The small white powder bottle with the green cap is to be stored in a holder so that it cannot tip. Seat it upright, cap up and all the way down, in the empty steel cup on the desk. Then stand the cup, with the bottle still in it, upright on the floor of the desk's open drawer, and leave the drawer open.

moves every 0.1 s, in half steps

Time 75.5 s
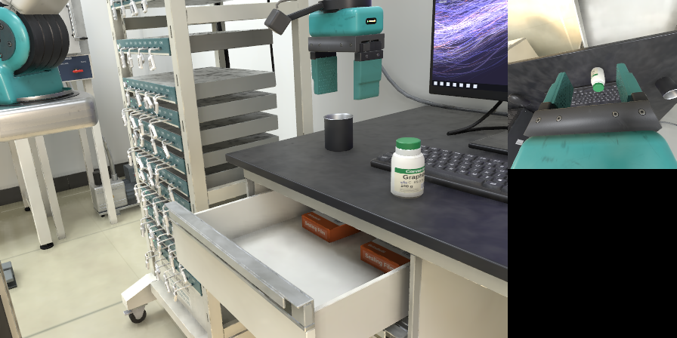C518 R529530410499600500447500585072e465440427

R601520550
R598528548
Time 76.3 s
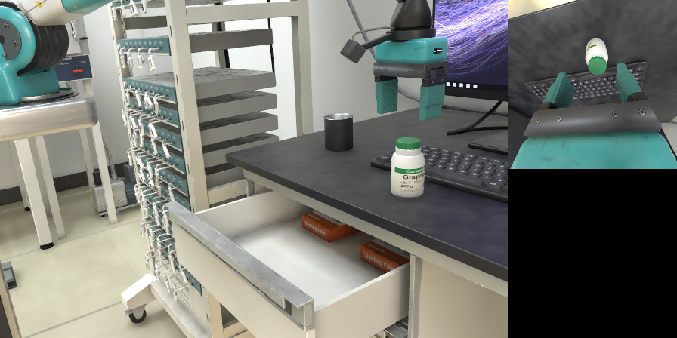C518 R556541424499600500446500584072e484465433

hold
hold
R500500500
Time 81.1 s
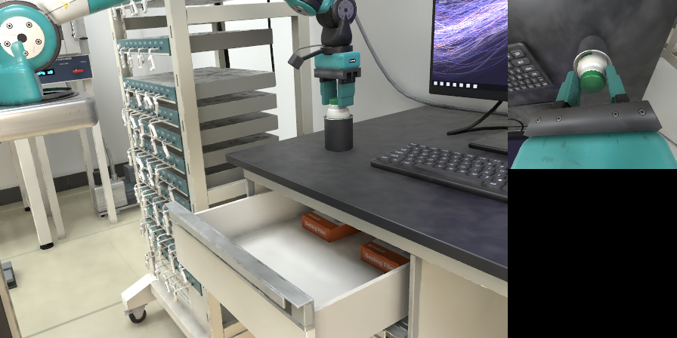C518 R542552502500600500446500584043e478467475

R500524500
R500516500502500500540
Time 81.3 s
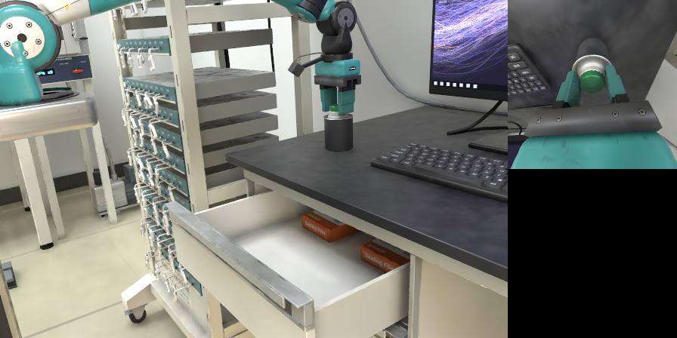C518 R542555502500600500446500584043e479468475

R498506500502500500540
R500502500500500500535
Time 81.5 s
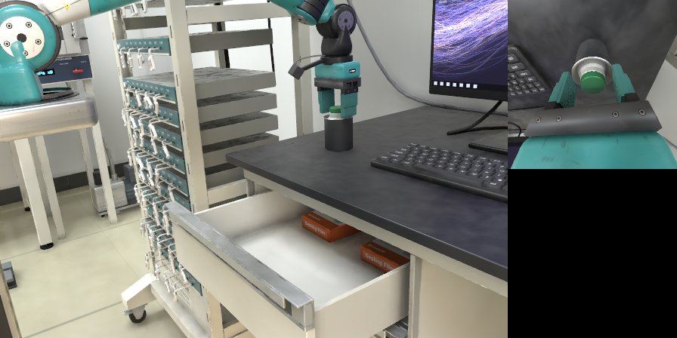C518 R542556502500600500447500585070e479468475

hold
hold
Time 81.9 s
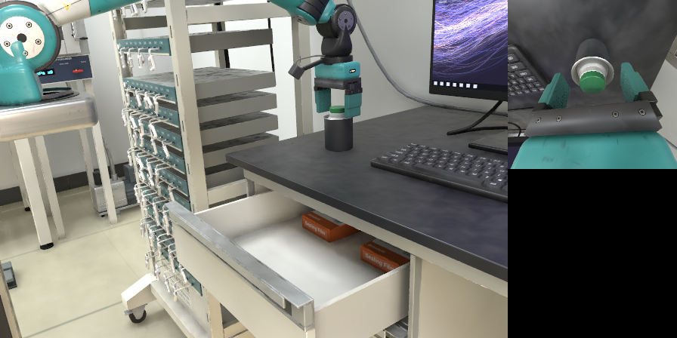C518 R542556503500600500446500584084e479469475

R500536500500500500496
R502534500
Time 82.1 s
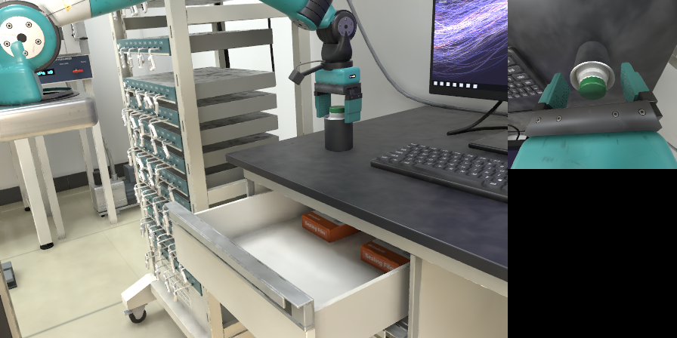C518 R542560503500600500446500584080e480471475

R502514500
R500506500
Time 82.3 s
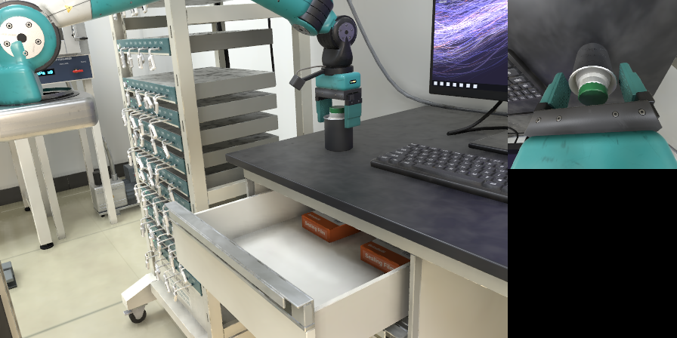C518 R542561502500600500446500584080e480472475

hold
hold
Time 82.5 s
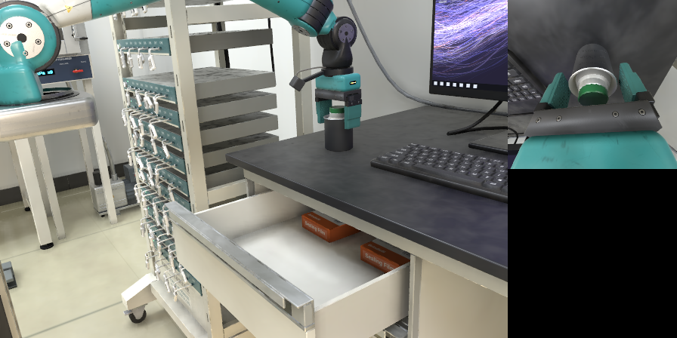C518 R542562502500600500446500584080e480472475

R500498500500500500472
hold
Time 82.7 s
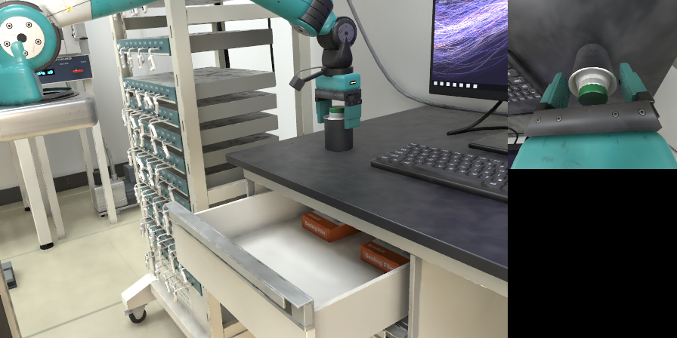C518 R542562502500600500446500584076e480472475

R500500500
hold
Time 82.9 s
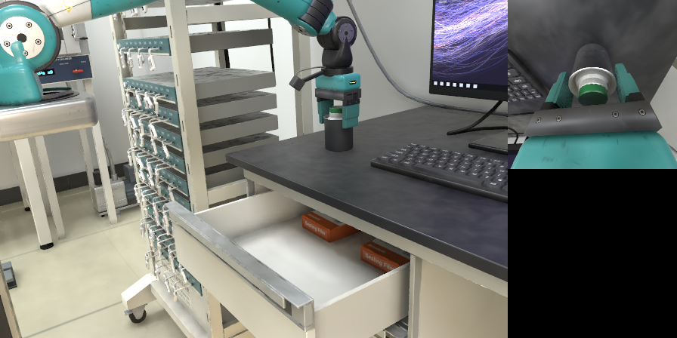C518 R542562502500600500446500584067e480472475

hold
hold
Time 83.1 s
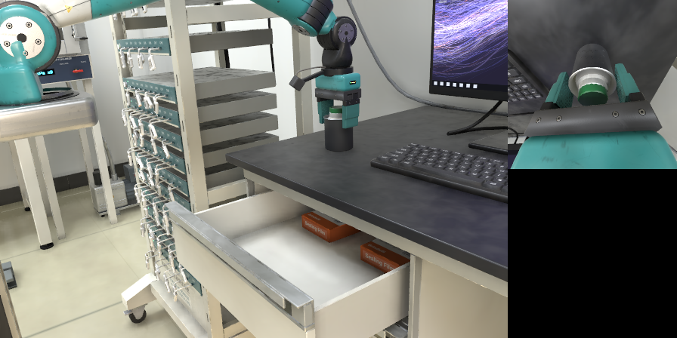C518 R542562502500600500446500584067e480472475

R492478493
R483458485
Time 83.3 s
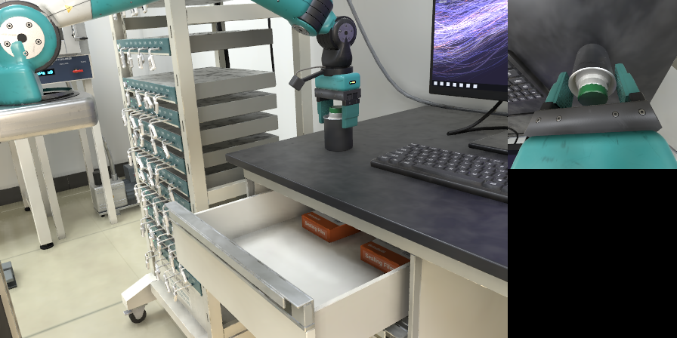C518 R542561502500600500446500584067e480471475

R464444467
R446450448
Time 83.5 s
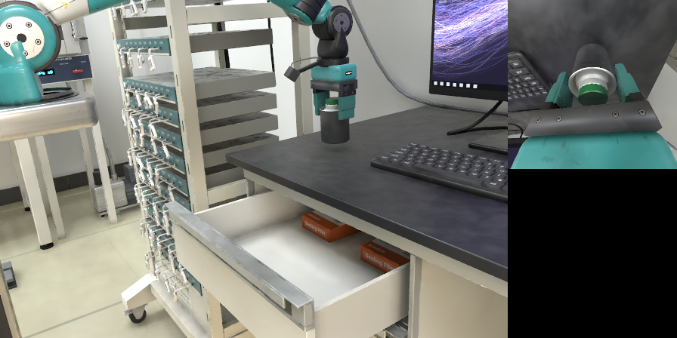C518 R539555499500600500446500584067e477463473

R430464433
R425484428
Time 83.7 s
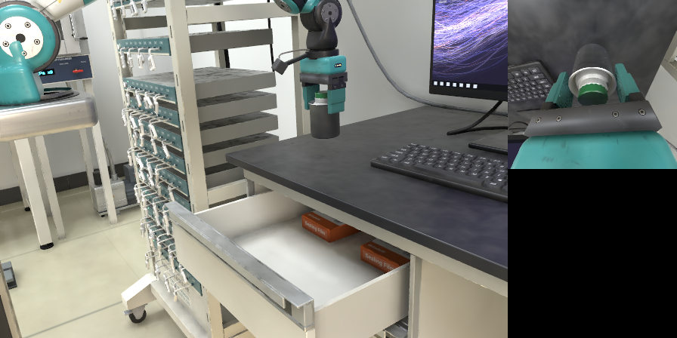C518 R531551492501600500446500584067e473454469

R425496426
R422496425
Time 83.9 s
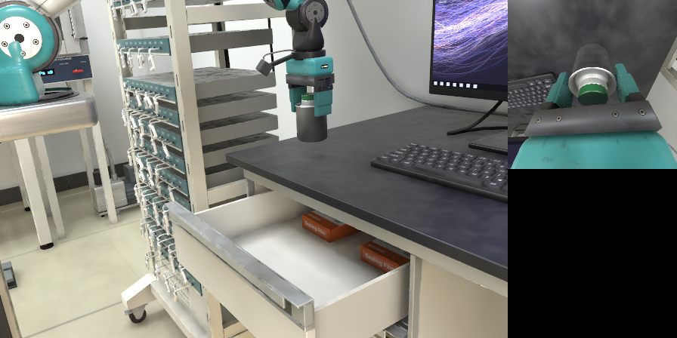C518 R523550484500600500446500584067e469447465

R423498427
R423498428
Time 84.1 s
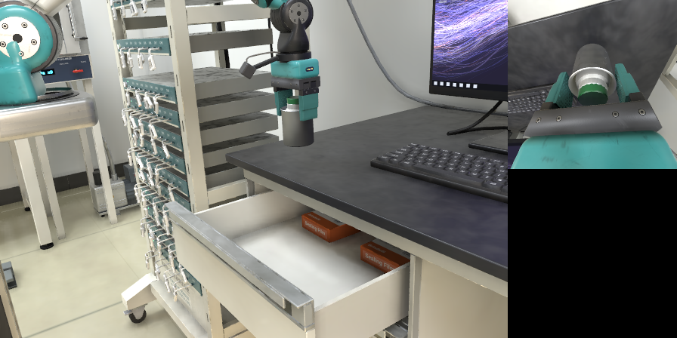C518 R515550477500600500446500584067e466442461

R422500425
R425498428
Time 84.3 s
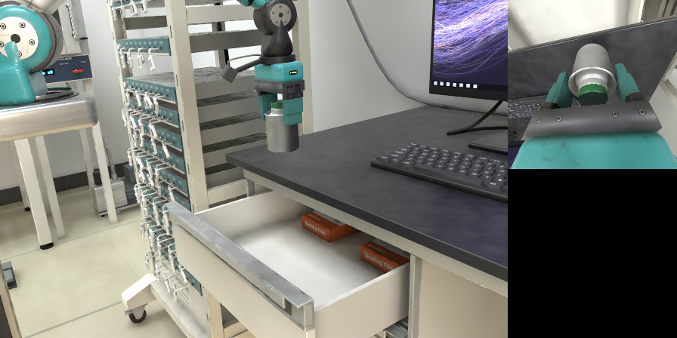C518 R507550468500600500446500584067e462437457

R425504428
R426516432
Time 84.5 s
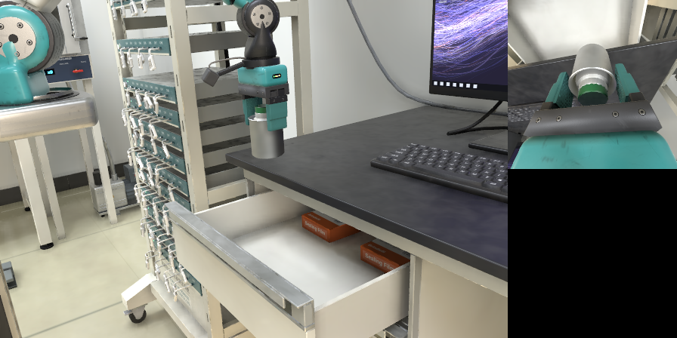C518 R499551461500600500446500584067e459434453

R438538442
R451556453
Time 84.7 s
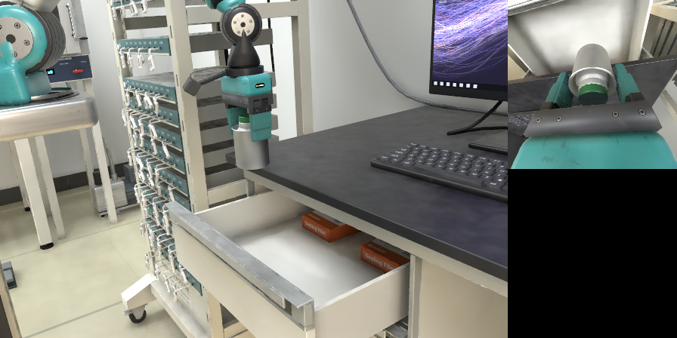C518 R493553455500600500446500584067e460434450

R472556473
R488542490
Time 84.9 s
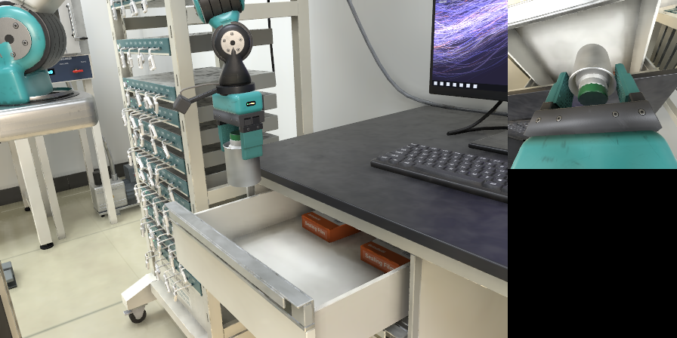C518 R489560451500600500446500584067e464437448

R498522498
hold
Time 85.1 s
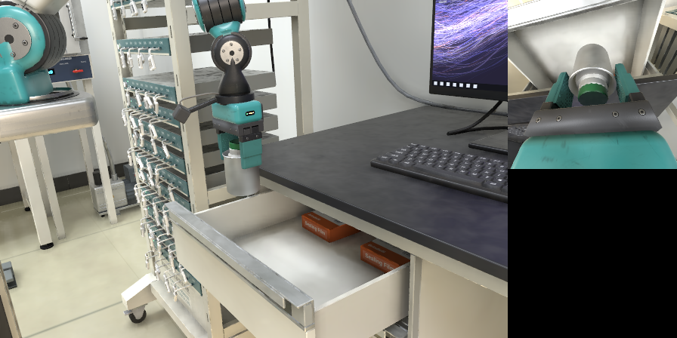C518 R488564451500600500446500584067e466439448

hold
hold
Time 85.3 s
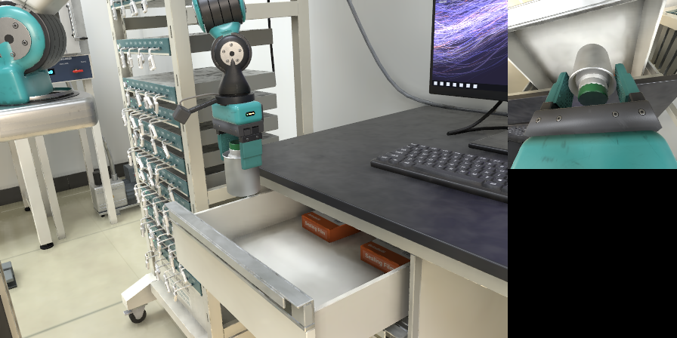C518 R488564451500600500446500584067e466439448

R500524500
R500554500
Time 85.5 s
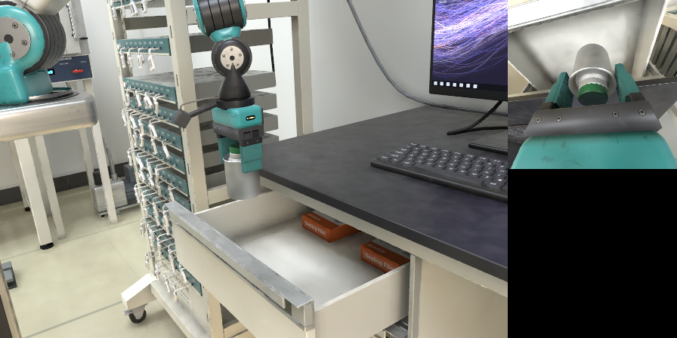C518 R488568451500600500446500584067e468441448

R500584500
R500600500
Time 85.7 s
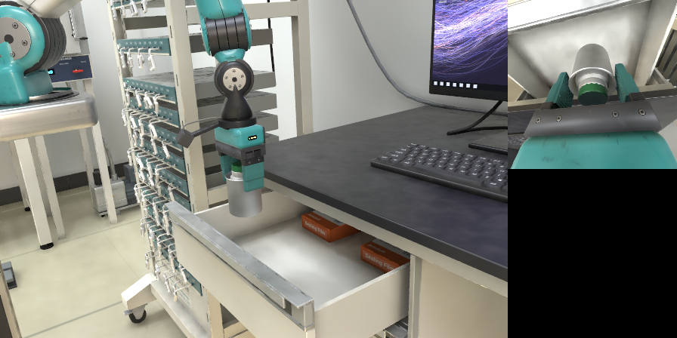C518 R488578451500600500446500584067e474448449

R498608500
R498608500
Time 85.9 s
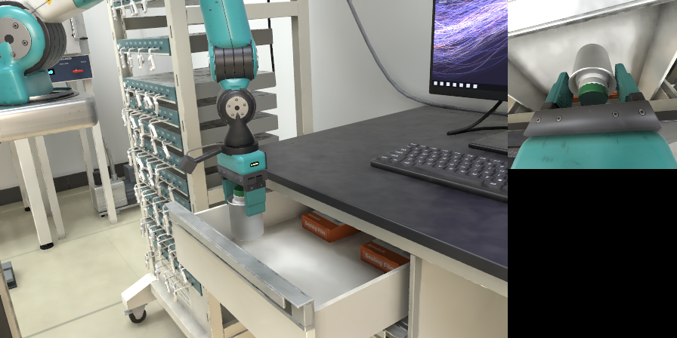C518 R488589451500600500446500584067e481459450

R500596500
R500586500
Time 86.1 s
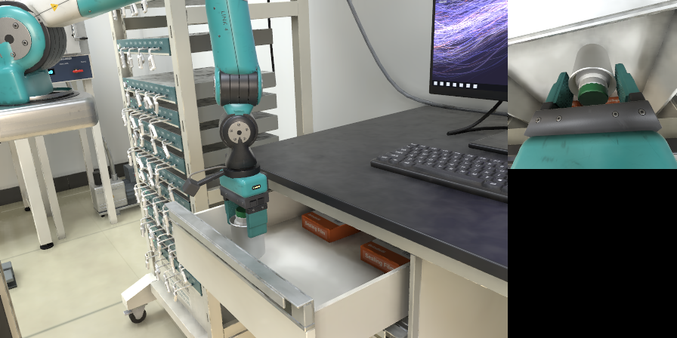C518 R488600451500600500446500584067e486469450

R498562500
R498542500
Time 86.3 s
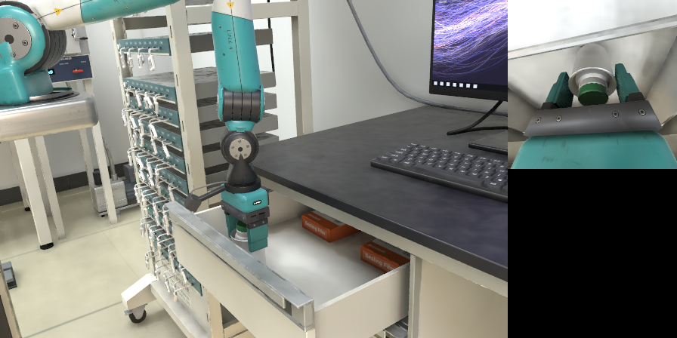C518 R488606451500600500446500584067e488477451

R500522500
R500514500
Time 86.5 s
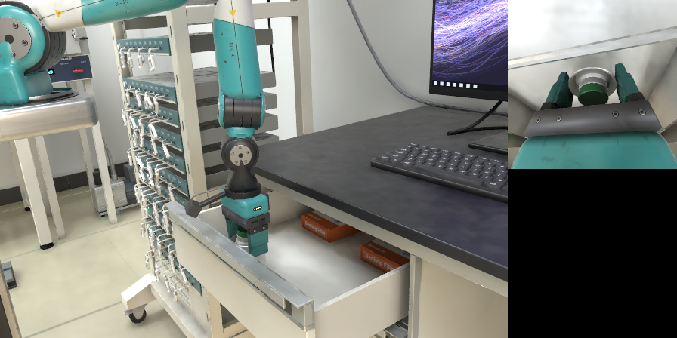C518 R488608451500600500446500584067e489480451

hold
hold
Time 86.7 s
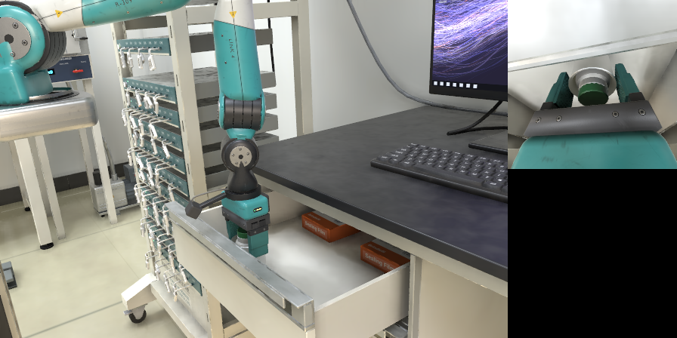C518 R488609451500600500447500584067e489481451

R500502500500500500512
hold
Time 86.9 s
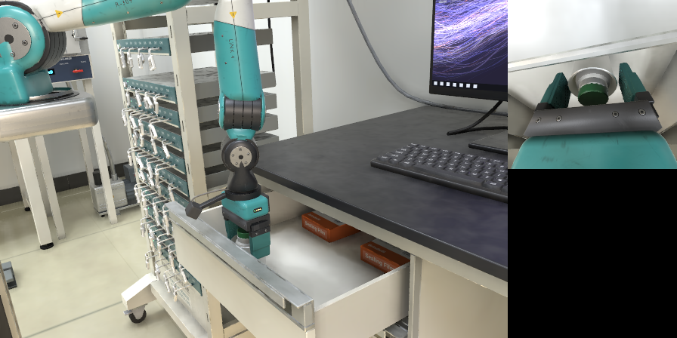C518 R488609451500600500446500584079e489481451

R500502500
hold
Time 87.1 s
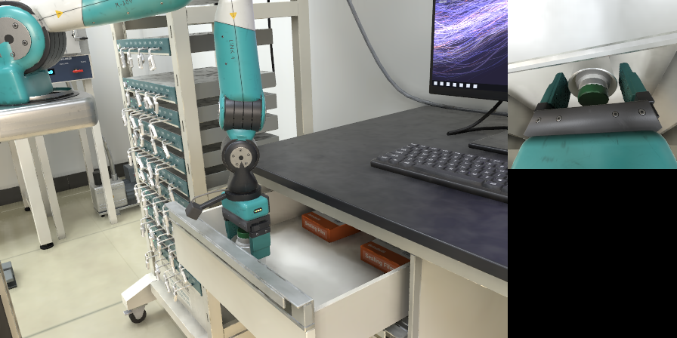C518 R488609451500600500446500584079e489481451

R500496500
R500480500
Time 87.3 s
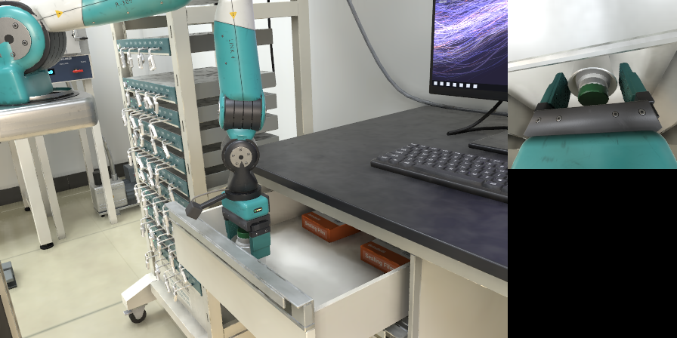C518 R488609451500600500446500584079e489481451

R500458500
R500434500
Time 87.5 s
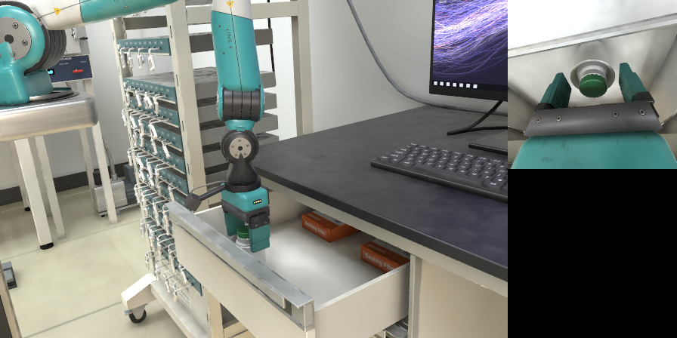C518 R488603451500600500446500584079e488477450

R500416500
R500404500
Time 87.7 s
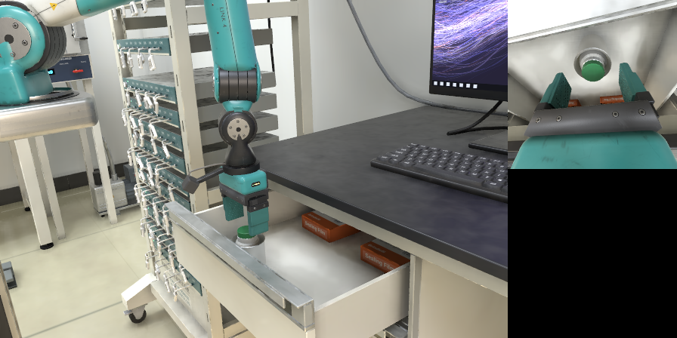C518 R488594451500600500446500584079e485468450

R500402500
R500402500
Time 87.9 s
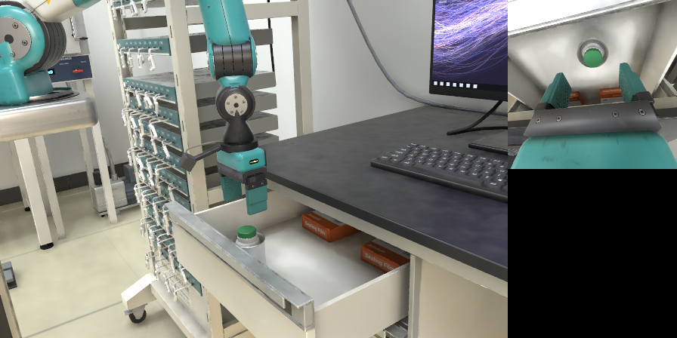C518 R488583451500600500446500584079e480458450

R498408500
R498426500
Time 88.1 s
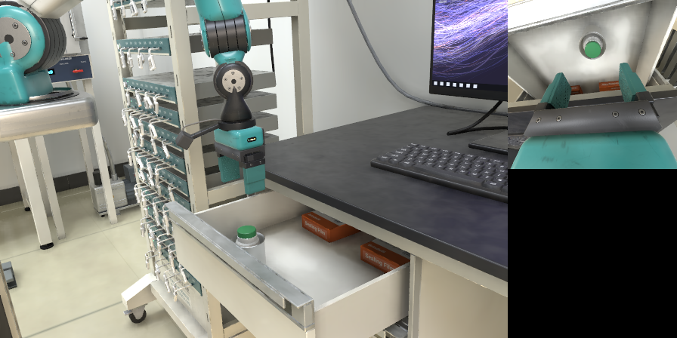C518 R488573451500600500446500584079e474449449

R500452500
R502476500
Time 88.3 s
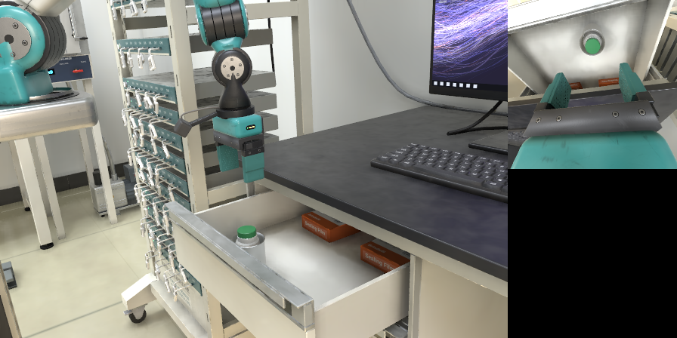C518 R488569451500600500446500584079e470444449

hold
hold
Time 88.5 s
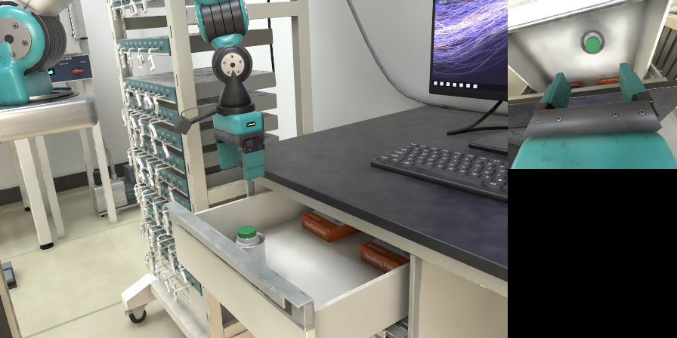C518 R488569451500600500446500584079e470443449

hold
hold
hold
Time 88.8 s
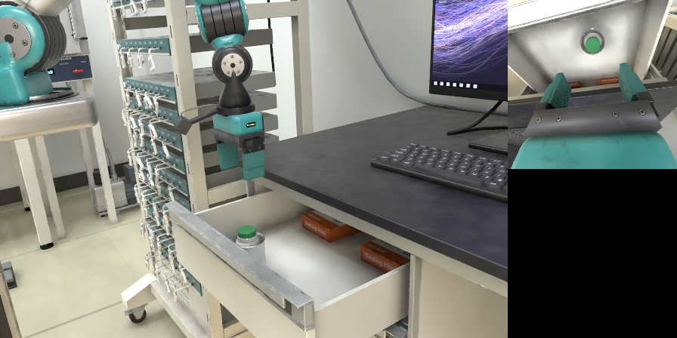C518 R488569451500600500446500584079e470443449

hold
hold
hold
